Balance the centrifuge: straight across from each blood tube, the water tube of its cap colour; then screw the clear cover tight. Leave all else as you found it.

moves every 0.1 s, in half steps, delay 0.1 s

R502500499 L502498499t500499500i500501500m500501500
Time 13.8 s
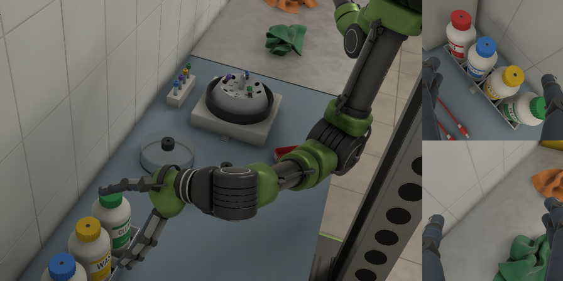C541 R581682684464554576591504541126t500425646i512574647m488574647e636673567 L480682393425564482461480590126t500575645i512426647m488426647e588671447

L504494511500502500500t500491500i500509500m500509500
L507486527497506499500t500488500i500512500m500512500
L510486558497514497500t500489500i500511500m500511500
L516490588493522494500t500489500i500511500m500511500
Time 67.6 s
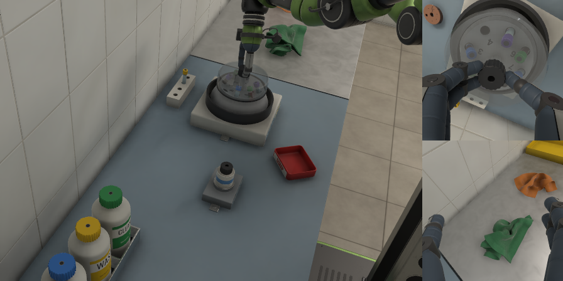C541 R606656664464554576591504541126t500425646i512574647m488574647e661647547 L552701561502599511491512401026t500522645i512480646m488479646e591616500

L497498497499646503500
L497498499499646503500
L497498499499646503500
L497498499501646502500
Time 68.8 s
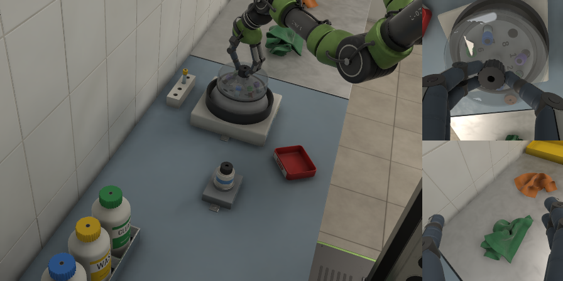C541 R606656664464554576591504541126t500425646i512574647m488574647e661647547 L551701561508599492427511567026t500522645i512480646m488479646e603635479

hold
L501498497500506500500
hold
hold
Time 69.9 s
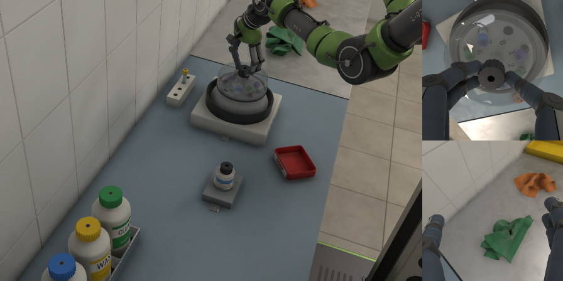C541 R606656664464554576591504541126t500425646i512574647m488574647e661647547 L551701561507599492434511574030t500524645i512477647m488477646e603635478

L500496496500452500500t500505500i500495500m500496500
L502496495500418500500t500503500
L502496495500388500500
L500498496500368500500
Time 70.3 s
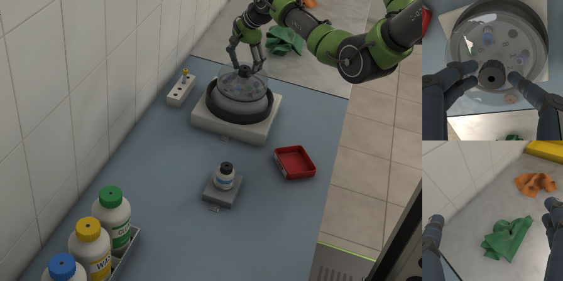C541 R606656664464554576591504541126t500425646i512574647m488574647e661647547 L551700561509599493420511559039t500529645i512473647m488473646e603635479

L499496496501358502500m500499500
L499498496501354502500
L499496496499354503500
L500498496499352503500
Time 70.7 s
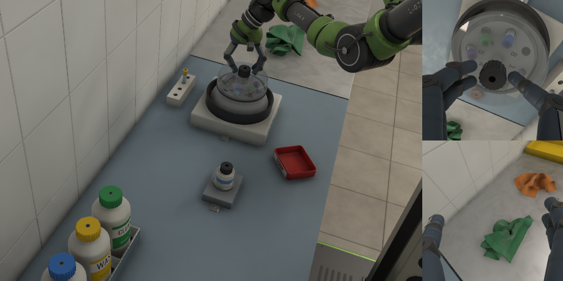C541 R606656665464554576591504541126t500425646i512574647m488574647e661647547 L551700561512599501401512491040t500529645i512472647m488472646e602631485

L500496496499352503500
L502498495499354503500
L502496495498354501500
L501496493498354501500
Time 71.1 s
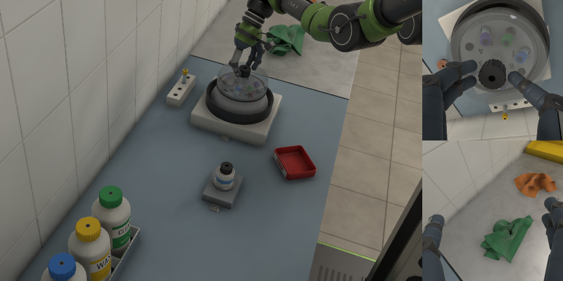C541 R606656665464554576591504541126t500425646i512574647m488574647e661647547 L552701561507599509437512423040t500529645i512472647m488472646e597624494

L502496495497354499500
L504496494497354499500
L504496494497354499500
L504496494497352499500
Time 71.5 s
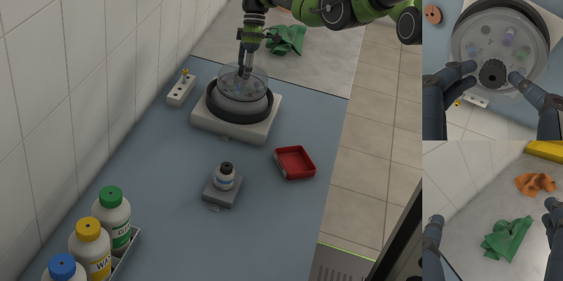C541 R606656665464554576591504541126t500425646i512574647m488574647e661647547 L552701561499599511509511401040t500529645i512472647m488472646e591615500

L504498494497352499500
L503496497500352500500
L504498499500354500500
L504496499499354498500
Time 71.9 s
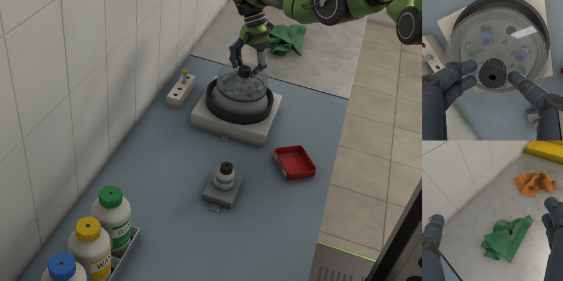C541 R606656665464554576591504541126t500425646i512574647m488574647e661647547 L552700561491599507577511437040t500529645i512472647m488472646e587614499

L504498499501354497500
L504498499501352497500
L503498497502352499500
L504498499502354499500
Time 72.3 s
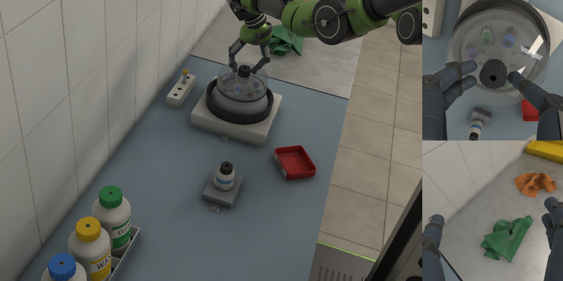C541 R606656664464554576591504541126t500425646i512574647m488574647e661647547 L551700561489599499599511510040t500529645i512472647m488472646e589622491

L504498499502354499500
L502498499502354499500
L501498497502354499500
L500498500502354499500
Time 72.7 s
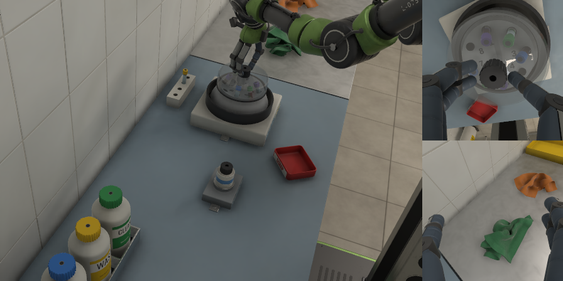C541 R606656664464554576591504541126t500425646i512574647m488574647e661647547 L551700561493599491563512577040t500529645i512472647m488472646e594630483

L500498500503356501500
L500500500503374501500
L500500500504398500500
L503500501504434500500
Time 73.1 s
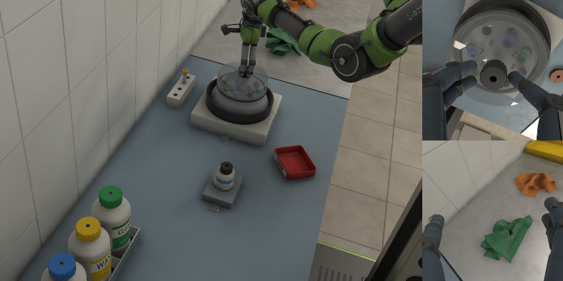C541 R606656665464554576591504541126t500425646i512574647m488574647e661647547 L551701561501599488492512599040t500529645i512472647m488472646e600634478

L502500499503464501500
hold
hold
hold
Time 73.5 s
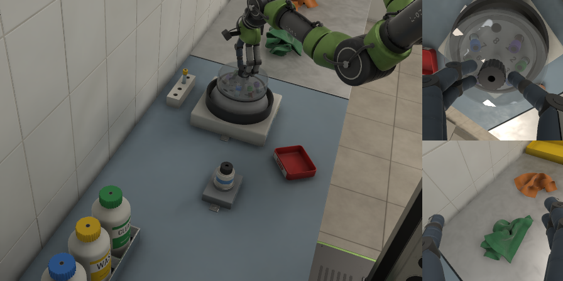C541 R606656665464554576591504541126t500425646i512574647m488574647e661647547 L551701561504599490464510593040t500529645i512472647m488472646e601635477

hold
Lt500496500i500504500m500504500
L501498497500502500500t500495500i500505500
Lt500495500i500505500m500505500
L501498497500504500500t500495500i500505500m500504500
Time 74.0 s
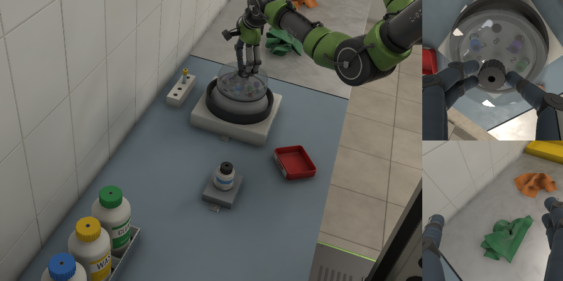C541 R606656665464554576591504541126t500425646i512574647m488574647e661647547 L551701561504599490464511593033t500525645i512475647m488475646e601635477

L503498497500508500500t500500501i500505500m500504500
L503498497500514500500t500499500i500501500m500500501
L503498497500532500500t500488496i500507498m500507498
L503498497500552500500t500478491i500515495m500515495
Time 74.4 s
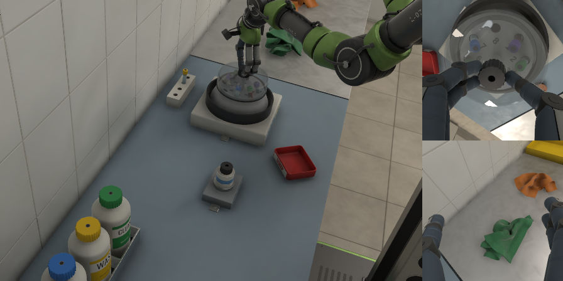C541 R606656665464554576591504541126t500425646i512574647m488574647e661647547 L551701561503599490469511594030t500525646i512478647m488477647e601635477

L503500497500584500500t500473488i500519493m500519493
L505498496500612500500t500475489m500517494
L505498496500632500500i500519493m500518494
L504498494502642499500
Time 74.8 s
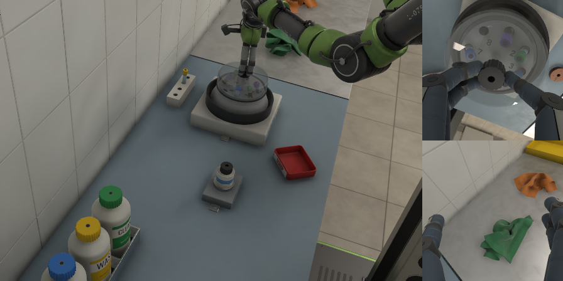C541 R606656665464554576591504541126t500425646i512574647m488574647e661647547 L551701562498599489512512599026t500522645i512479646m488479646e599634478

L504498494501646497500
L504498494501648497500i500518493m500517494
L503498492501648497500
L503498492501648497500
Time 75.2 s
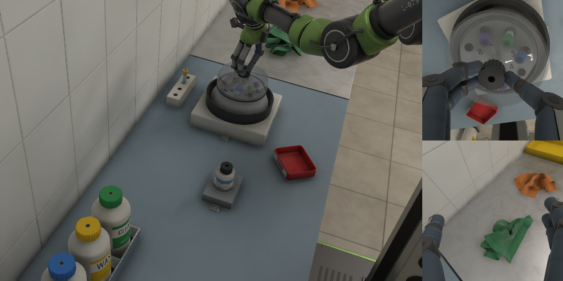C541 R607656665464554576591505541126t500425646i512574647m488574647e661647547 L552701562491599493577512562026t500522645i512480646m488479646e594629484

L503498490499646498500
L501498491499646498500
L501498491497646499500
L499496492497648499500
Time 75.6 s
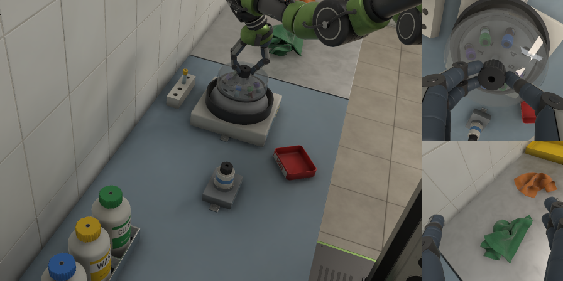C541 R607656665464554576591505541126t500425646i512574647m488574647e661647547 L552701561489599502599511490026t500522645i512480646m488479646e589621492

L499496492497648499500
L499496492497648499500
L497496493498646501500
L497496493498646501500
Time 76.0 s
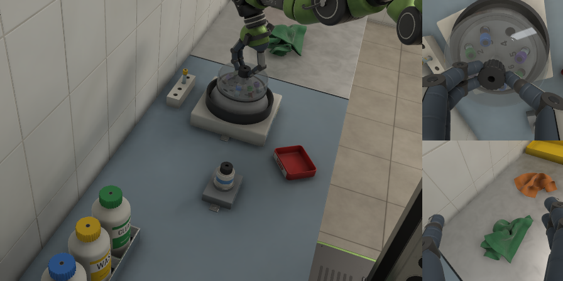C541 R606656664464554576591504541126t500425646i512574647m488574647e661647547 L552701561493599509563511423026t500522645i512480646m488479646e587613500

L495498493498646501500
L496498495498648501500
L496498495499648503500
L497496497499648503500
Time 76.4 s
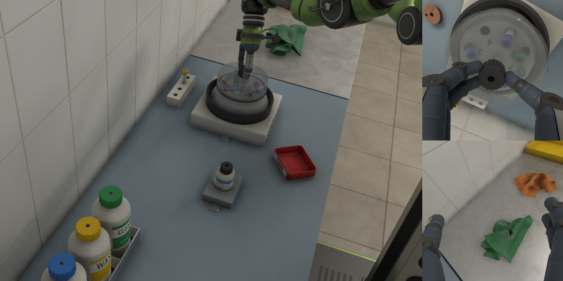C541 R606656664464554576591504541126t500425646i512574647m488574647e661647547 L552701561502599511491512401026t500522645i512480646m488479646e591616500

L497496497499646503500
L497496499499646503500
L497498499499646503500
L498496501501646504500
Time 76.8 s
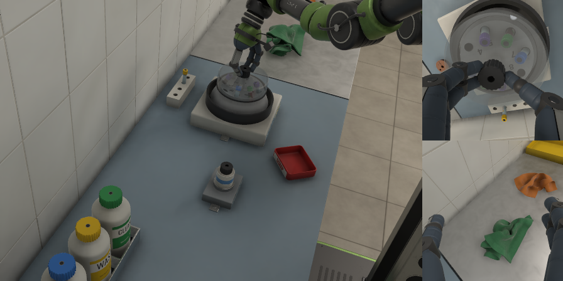C541 R606656664464554576591504541126t500425646i512574647m488574647e661647547 L551701561510599507424512436026t500522645i512479646m488479646e597624494

L500496500501646504500
L500496500501646502500i500519493m500518494
L502498499501646502500
L502498499501642502500
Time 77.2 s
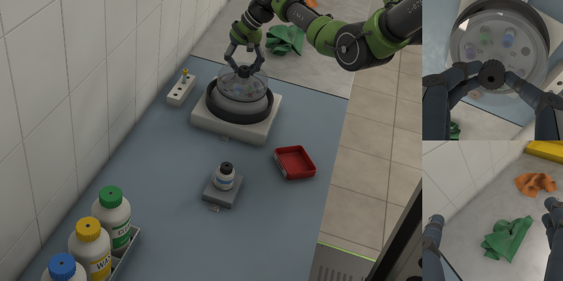C541 R606656664464554576591504541126t500425646i512574647m488574647e661647547 L551701561512599498401512509026t500522645i512480646m488479646e602632485

L502498499503624503500
L502496499503602501500
L502496499503566501500
hold
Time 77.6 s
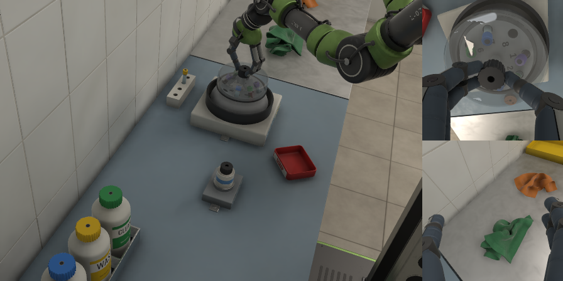C541 R606656665464554576591504541126t500425646i512574647m488574647e661647547 L551701561508599492427511567026t500522645i512480646m488479646e603635479

hold
hold
hold
hold
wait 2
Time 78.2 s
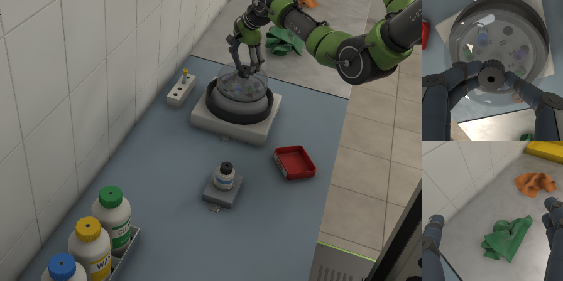C541 R606656665464554576591504541126t500425646i512574647m488574647e661647547 L551701561507599492434511574026t500522645i512479646m488479646e603635478

hold
L501494497500502500500
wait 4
L501496497500498500500t500488496i500510497m500509497
Lt500499500i500501500m500501500
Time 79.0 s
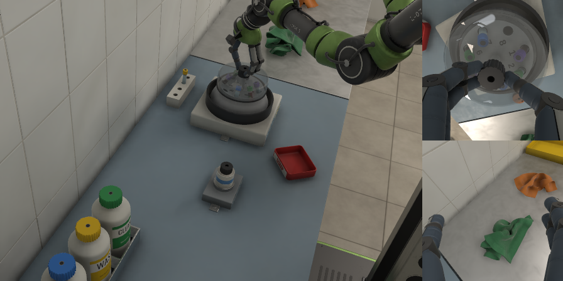C541 R606656665464554576591504541126t500425646i512574647m488574647e661647547 L551701561507599492434511575026t500522645i512479646m488479646e602635478

L501494497500496500500t500501500i500499500m500499500
L501494497501492502500t500502500i500498500m500498500
L501494497501476502500t500503500i500497500m500497500
L500496496500452500500t500505500i500495500m500495500
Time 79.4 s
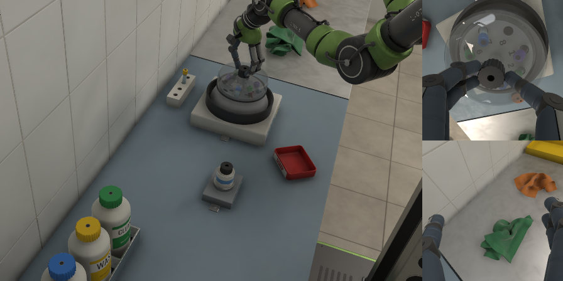C541 R606656664464554576591504541126t500425646i512574647m488574647e661647547 L551701561507599492432511573031t500524645i512476647m488476647e602635478

L502498495500418500500t500504500i500495499
L502498495500388500500i500497500
L500498496500368500500t500501500
L499496496501358502500
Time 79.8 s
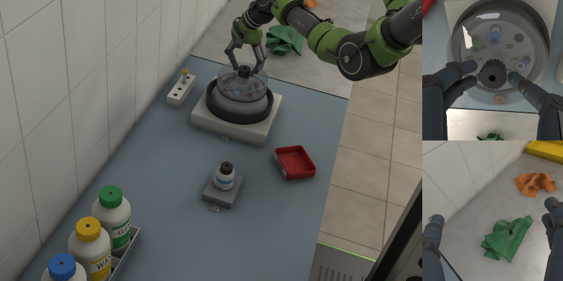C541 R606656664464554576591504541126t500425646i512574647m488574647e661647547 L551701561511599495408512538040t500529645i512472647m488472647e603634480

L499496496501354502500
L500496496499354503500
L500498494499352503500
L500498494499352503500
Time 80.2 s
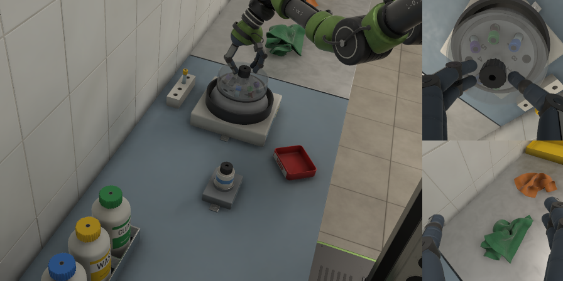C541 R606656665464554576591504541126t500425646i512574647m488574647e661647547 L552700561511599504408512463040t500529645i512472647m488471647e601630488

L500498496499354503500
L502496495498354501500
L502496495498354501500
L504496494497354499500
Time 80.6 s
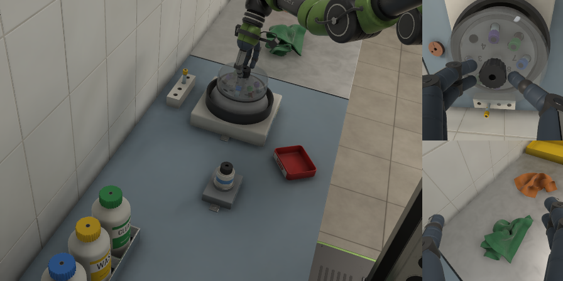C541 R606656665464554576591504541126t500425646i512574647m488574647e661647547 L551701561504599511462512408040t500529645i512472647m488471647e596622496

L504496494497354499500
L504496494497354499500
L504496494497352499500
L504496494499352498500
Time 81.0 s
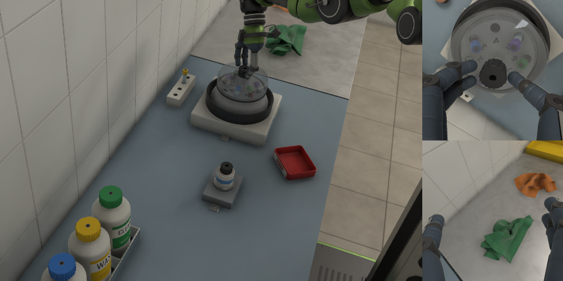C541 R606656665464554576591504541126t500425646i512574647m488574647e661647547 L552701561496599510538511408040t500529645i512472647m488471647e589613501

L503496497500352500500
L503498497500354500500
L504496499499354498500
L504498499501354497500
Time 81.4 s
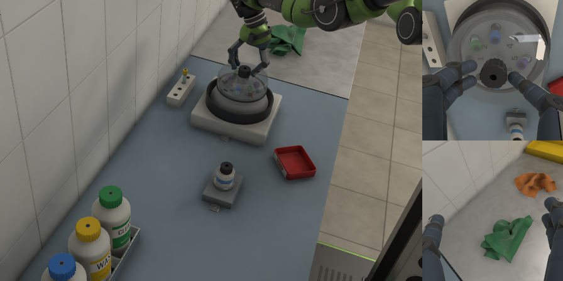C541 R606656664464554576591504541126t500425646i512574647m488574647e661647547 L551700561489599504592512462040t500529645i512472647m488471647e587616498

L504498499501352497500
L503498497502352499500
L504498499502354499500
L504498499502354499500
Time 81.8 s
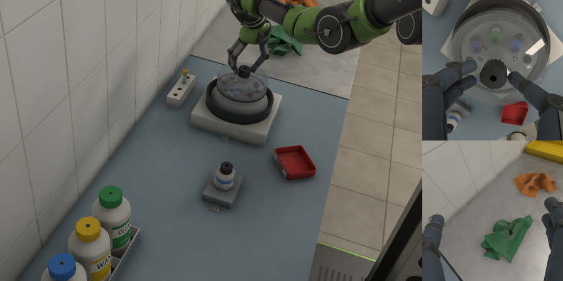C541 R606656665464554576591504541126t500425646i512574647m488574647e661647547 L551700561489599495592512538040t500529645i512472647m488471647e590624489

L502496499502354499500
L502498499502354499500
L500498500502354499500
L500500500502356499500
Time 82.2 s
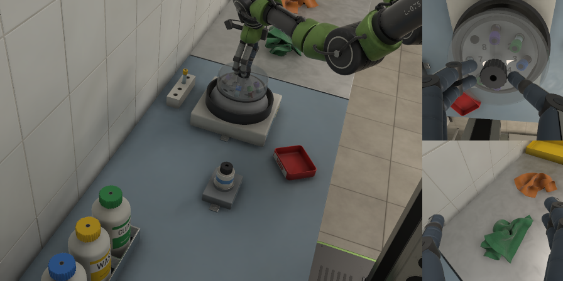C541 R606656664464554576591504541126t500425646i512574647m488574647e661647547 L551700561496599489538512592040t500529645i512472647m488471647e596632481

L500500500504374500500
L500500500504398500500
L502500499503434501500
L502498499503464501500
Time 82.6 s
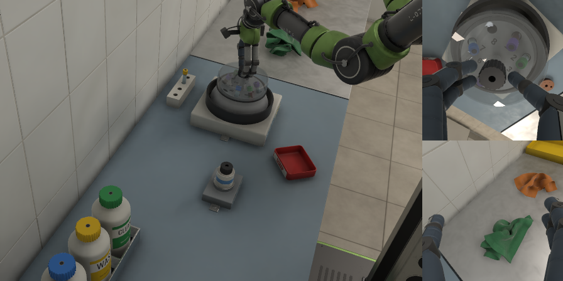C541 R606656665464554576591504541126t500425646i512574647m488574647e661647547 L551701561503599489474511596040t500529645i512472647m488471647e600635478

hold
hold
hold
hold
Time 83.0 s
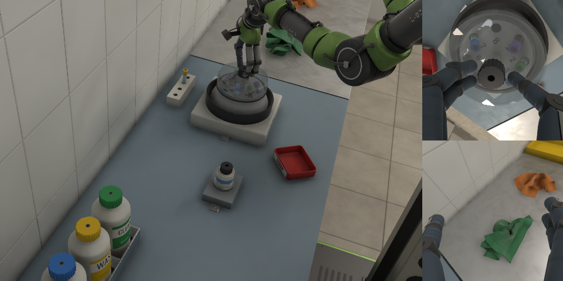C541 R606656665464554576591504541126t500425646i512574647m488574647e661647547 L551701561504599491464510593040t500529645i512472647m488471647e601635477

Lt500496501i500505500m500505500
L501500497500502500500i500506500m500506500
Lt500495500i500506500
L501498497500504500500t500494500i500506500m500506500
L501498497500508500500t500494500i500506500m500506500
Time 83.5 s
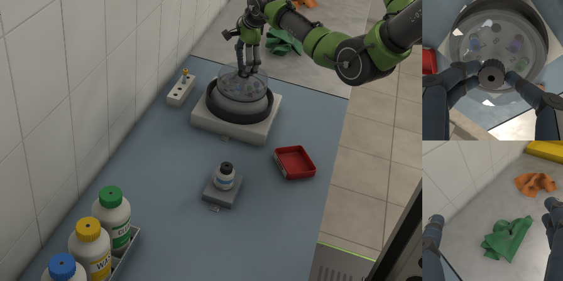C541 R606656665464554576591504541126t500425646i512574647m488574647e661647547 L551701561504599490465510593031t500525646i512477647m488477647e601635477

L501498497500514500500t500495498i500504498m500504498
L503498497500532500500t500484493i500512495m500512495
L503500497500554500500t500474488i500520492m500520492
L503498497500586500500t500472487i500522492m500522492
